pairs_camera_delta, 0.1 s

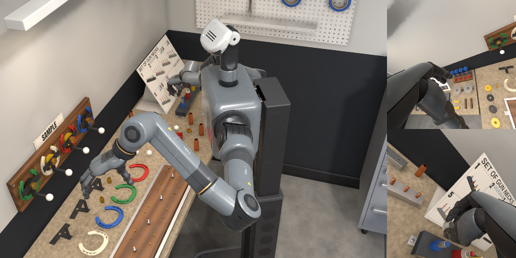R -91 -188 2338, 9 65 76, -87 -31 37, 11, tips 17 35 123, 25 63 124, 6 61 125, -13 42 57. L -239 155 1238, 3 78 63, 99 -11 9, 96, tips 17 13 122, 29 -106 123, 6 -107 125, -18 -107 121. Base. Camera 2318, -3 -78 -63

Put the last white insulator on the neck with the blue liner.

R: position x=+23 y=-16 z=+18 rotation rx=+0.3 ry=+7.0 rz=+5.6 grip=-11 thumb thumb_x=+1 thumb_y=+12 thumb_z=-4 index index_x=-1 index_y=-7 index_z=-2 middle middle_x=+0 middle_y=-5 middle_z=-2 ring ring_x=+0 ring_y=-1 ring_z=+0 | L: position x=+0 y=+0 z=+0 | base forward=+0 left=+0 turn_left=+0.0
